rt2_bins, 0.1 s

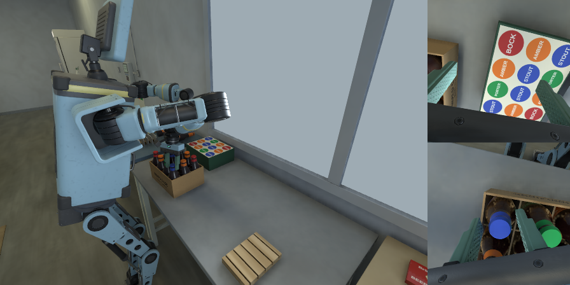R 259 -123 927, -16 -8 -98, -43 91 0, 47. L 531 147 991, 1 -1 -100, 100 1 1, 110. Base. Camera -82 -933 1444, 54 73 -42, 79 -61 -3

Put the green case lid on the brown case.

0 128 129 140 128 128 132 147 136 135 124 128 128 128 0 128 128 128
